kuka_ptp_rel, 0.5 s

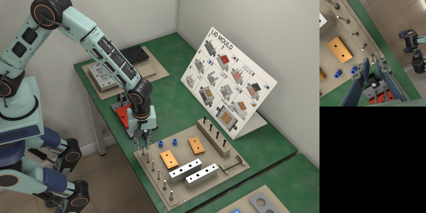R joints 20 35 -15 103 12 44 -122, 450 -262 70, 0 -1 -100, -99 16 0, 20. Torso joints 334. Base. Camera 267 -964 1059, 23 64 -73, 95 -32 1

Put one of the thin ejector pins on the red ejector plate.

PTP_REL {A1 0.01, A2 0.21, A3 -0.06, A4 -0.08, A5 0.14, A6 -0.08, A7 0.32}
GRIP(0.0)
